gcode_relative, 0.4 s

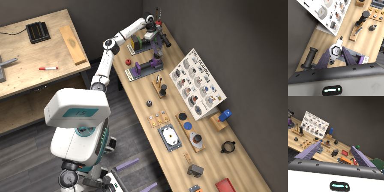R 401 -149 464, 70 61 -37, 71 -64 28, 128. L 323 731 213, 38 -17 -91, -40 -92 1, 50. Base. Camera 382 -279 1506, -6 43 -90, 98 21 4

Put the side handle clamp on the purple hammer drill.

T2 G91 G1 X0.6 Y0.2 Z-8.8 A0.0 B0.0 C0.0 S35.6
